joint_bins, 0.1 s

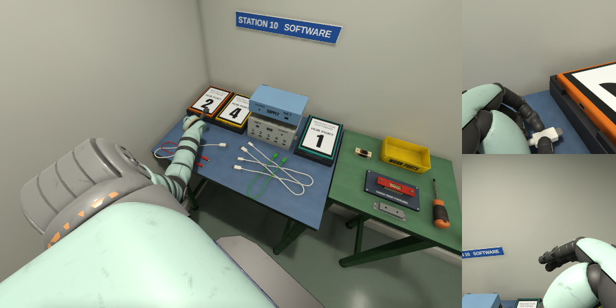R joints 64 84 -18 111 -88 68 -130, 428 -183 601, -1 84 -54, 100 5 5, 81, tips 13 -10 103, 18 89 104, 3 90 105. L joints 14 17 38 70 -13 -52 113, 429 640 19, 63 18 -76, 29 -96 0, 2, tips 15 -28 90, 16 -48 92, 6 -37 56. Torso joints 336. Base. Head 43 52. Camera 69 51 658, 42 42 -80, 68 -73 -3

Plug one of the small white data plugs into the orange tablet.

128 128 128 128 128 128 128 255 128 128 128 128 128 128 128 128 128 128 128 128 128 128 128 128 0 128 128 128 128 128 128 128 128 128 128 128 128 128 128 128
